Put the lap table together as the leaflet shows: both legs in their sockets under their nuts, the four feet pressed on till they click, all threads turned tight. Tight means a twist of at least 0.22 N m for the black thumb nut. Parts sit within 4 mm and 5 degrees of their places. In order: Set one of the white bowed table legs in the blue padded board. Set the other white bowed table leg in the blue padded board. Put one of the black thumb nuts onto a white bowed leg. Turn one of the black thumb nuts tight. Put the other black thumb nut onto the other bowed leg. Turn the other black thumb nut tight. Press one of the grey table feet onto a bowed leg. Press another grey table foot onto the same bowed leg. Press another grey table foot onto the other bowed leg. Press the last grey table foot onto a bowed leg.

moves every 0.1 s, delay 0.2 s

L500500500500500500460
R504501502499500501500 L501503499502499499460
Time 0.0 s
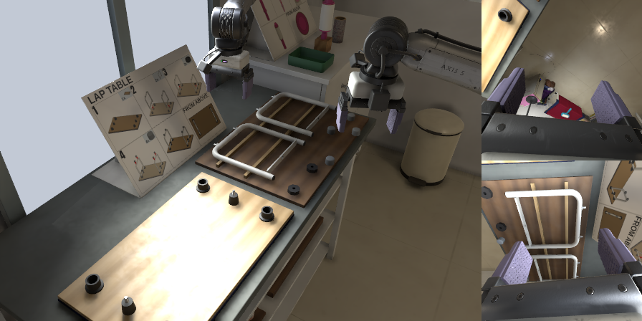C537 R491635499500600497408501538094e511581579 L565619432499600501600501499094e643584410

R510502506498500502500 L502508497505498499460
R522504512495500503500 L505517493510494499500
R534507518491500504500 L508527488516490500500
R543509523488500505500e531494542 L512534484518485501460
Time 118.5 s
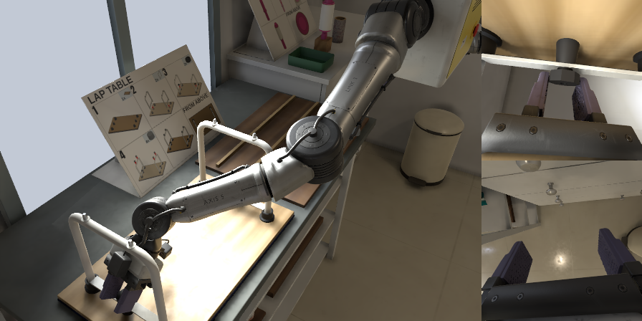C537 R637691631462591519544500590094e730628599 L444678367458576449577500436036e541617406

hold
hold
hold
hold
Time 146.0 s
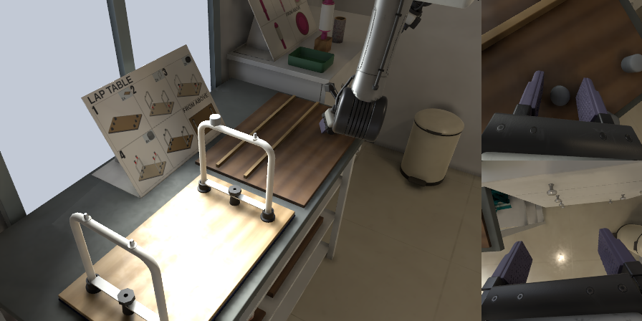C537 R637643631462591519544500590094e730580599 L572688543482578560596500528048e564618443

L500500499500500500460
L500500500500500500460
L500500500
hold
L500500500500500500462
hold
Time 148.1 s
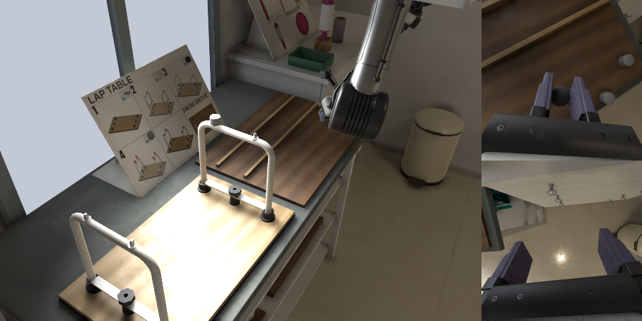C537 R637643631462591519544500590094e730580599 L563669527477576561593500536025e557604425

L471479455502493501500
L471479455501493501500
L471479455500493500500
L473480454499493500500
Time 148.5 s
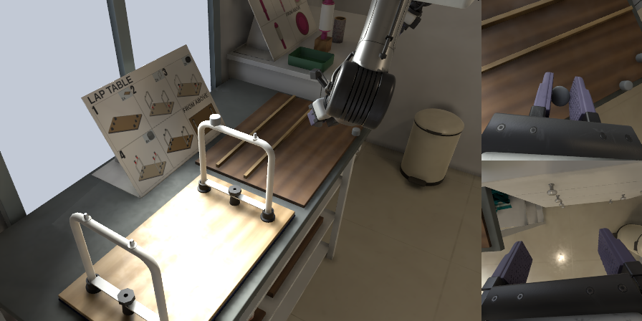C537 R637643631462591519544500590094e730580599 L551659508470574560589500545025e551585410

L474480454497492499500
L474480454497492499500
L473479453497492499500
L474480453497493498500
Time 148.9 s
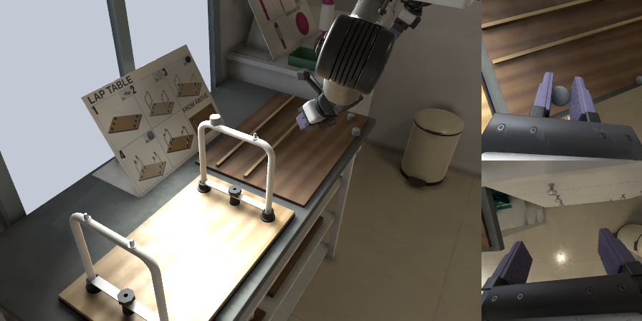C537 R637643631462591519544500590094e730580599 L541651487465577554584500555025e542562402

L474480454497492498500
L474479455498490499500
L475475455499485499500
L476471456500479500500
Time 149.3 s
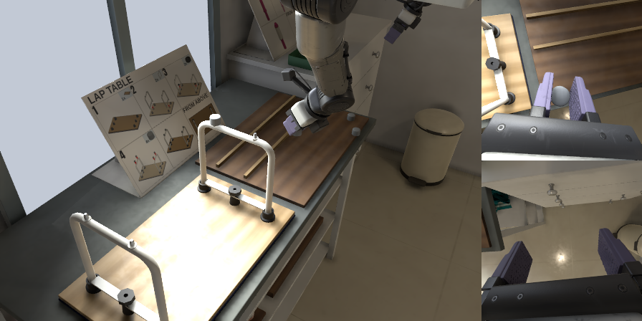C537 R637643631462591519544500590094e730580599 L530641467461579547576500565025e525535409

L476468457501472501500
L477468459501469502500
L477474467501472503500
L476484477500478502500
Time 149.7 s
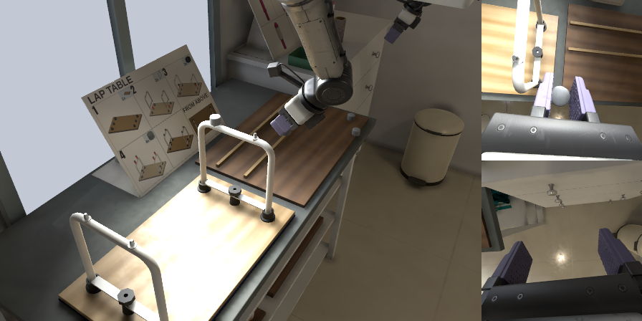C537 R637643631462591519544500590094e730580599 L521628448446579530548499588025e517517419

L477496490500487501500
L480504500500495501500e498500502
L489504502
L497502501
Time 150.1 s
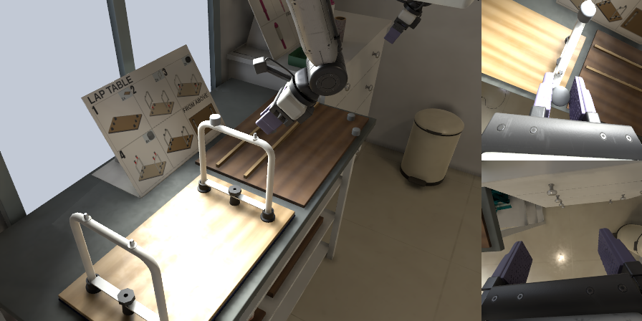C537 R637643631462591519544500590094e730580599 L511625443439577518528500596025e516512421

L500500500
hold
L500500500
L498501501
L496501501
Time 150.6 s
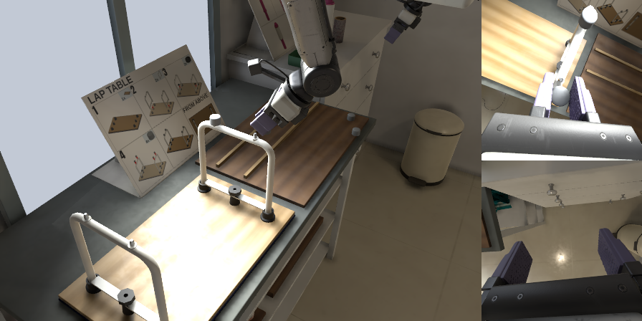C537 R637643631462591519544500590094e730580599 L510625443439577518528500596025e516512422

L495501502
L494501502
L494502502
L495502502
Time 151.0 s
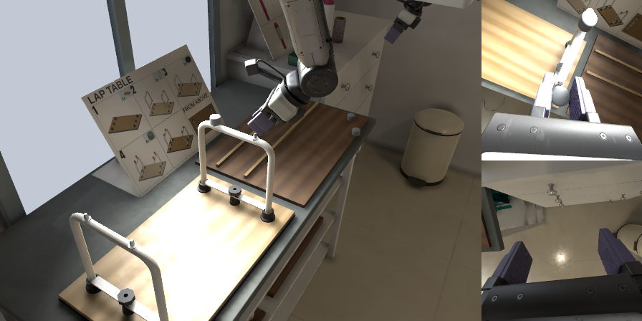C537 R637643631462591519544500590094e730580599 L508626443439577518528500596025e516512421

L495501502
L495501501
L495502501
L497503501
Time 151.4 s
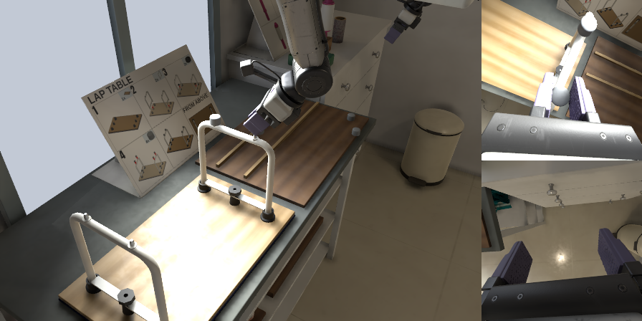C537 R637643631462591519544500590094e730580599 L506627444439577518528500596025e516512421

L499503501
L500504500
L500505500
L500506500
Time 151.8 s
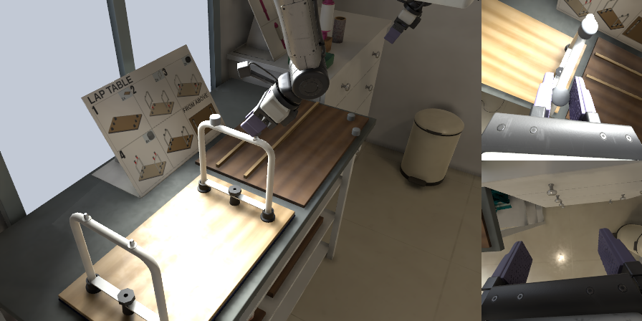C537 R637643631462591519544500590094e730580599 L505628444439577518528500596025e516514421

L500505500
L500505500
L500505500
L500506500
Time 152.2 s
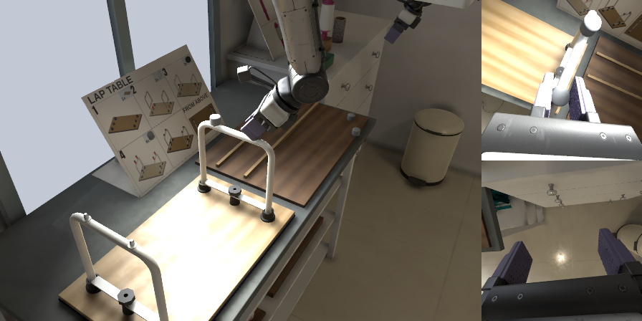C537 R637643631462591519544500590094e730580599 L505630444439577518528500596025e517516419

L500508500
L501500500
hold
hold
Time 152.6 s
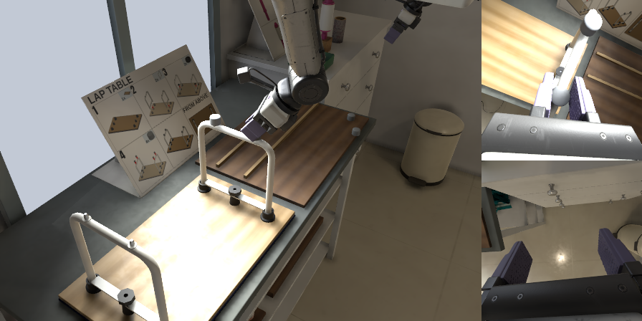C537 R637643631462591519544500590094e730580599 L505630444439577518528500596025e517516419

hold
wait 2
L500498500
L500497500
L500496500
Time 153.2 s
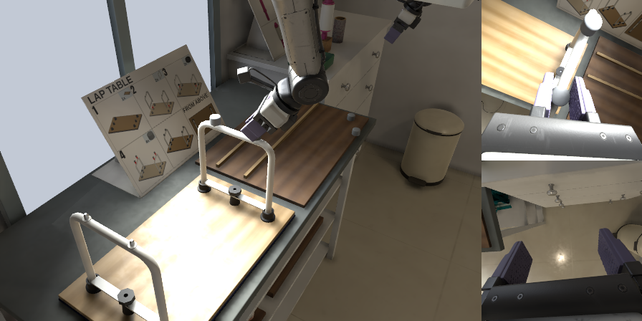C537 R637643631462591519544500590094e730580599 L505630444439577518528500596025e517516419

hold
hold
hold
L501498500500500500523
L501499500
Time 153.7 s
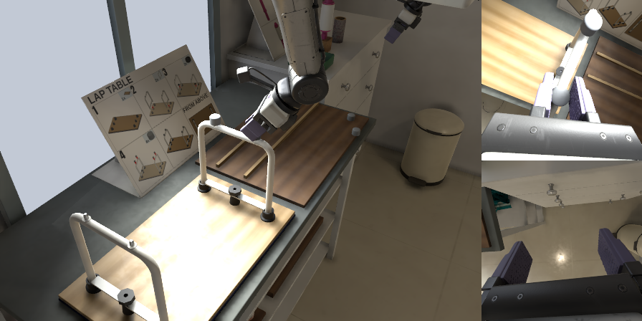C537 R637643631462591519544500590094e730580599 L505630444439577518528500596025e517516419

hold
hold
hold
hold
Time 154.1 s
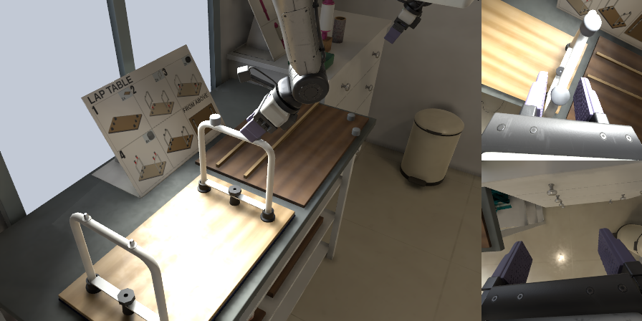C537 R637643631462591519544500590094e730580599 L505630444439577518528500596048e517516419

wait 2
L502496499
L505491498
L509483497
L513480498500501500500
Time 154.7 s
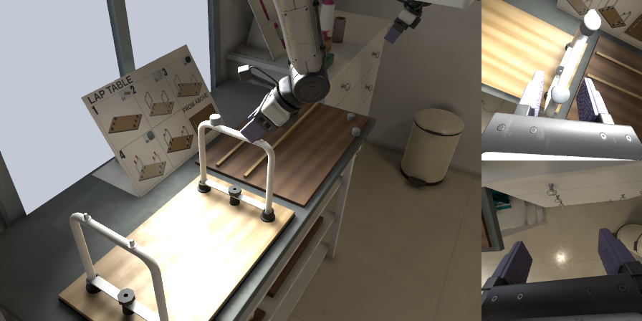C537 R637643631462591519544500590094e730580599 L506628444439577518528500596048e516514420

L515488505500506500500
L518501513500510499500
L522517523499514499500
L526528531499517499500
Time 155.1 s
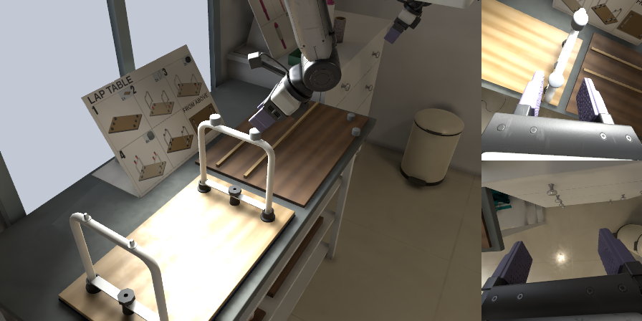C537 R637643631462591519544500590094e730580599 L513623446441578523536500593048e516511422

L529532535499517498500
L531531535499517497500
L532530535499516498500
L533529535499515498500
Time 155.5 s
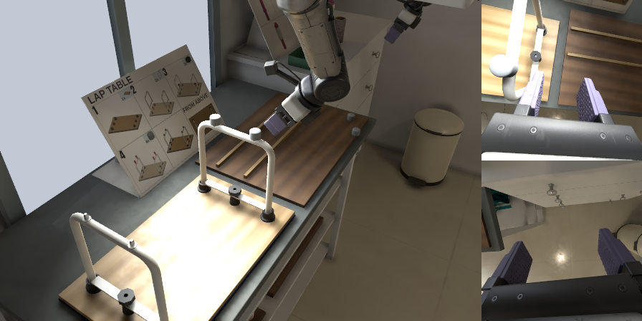C537 R637643631462591519544500590094e730580599 L524636461451580535558500582048e521529412

L536525536499514499500
L536521537500513500500
L538520537501513500500
L538519537501513500500
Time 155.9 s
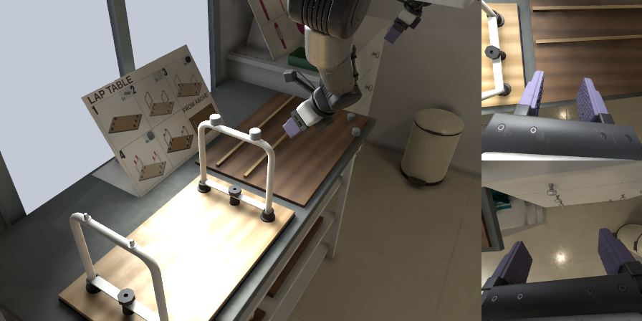C537 R637643631462591519544500590094e730580599 L538647477460581543573500568048e538552402

L538518538501512501500
L538517538501512501500
L538518537501512500500
L537518536501511500500
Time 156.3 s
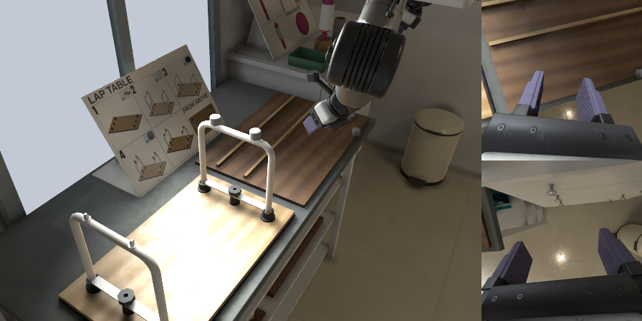C537 R637643631462591519544500590094e730580599 L554655494467580551584500554048e552575403

L538518536501511500500
L538518537501512500500e524539521
L538518537501512500500e522537524
L538517536501512500500
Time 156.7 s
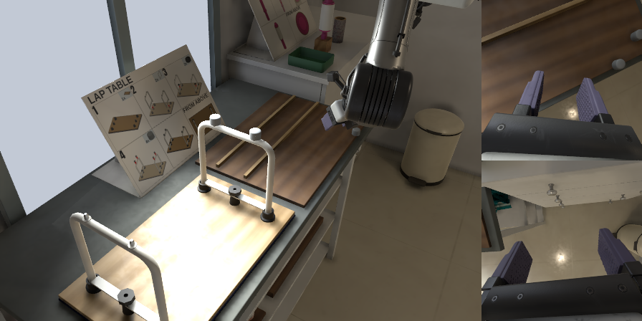C537 R637643631462591519544500590094e730580599 L570663510476579557592500538048e562593412

L538517536502512500500
L537517535502511500500
L533516531501510500500
L527512526501508500500
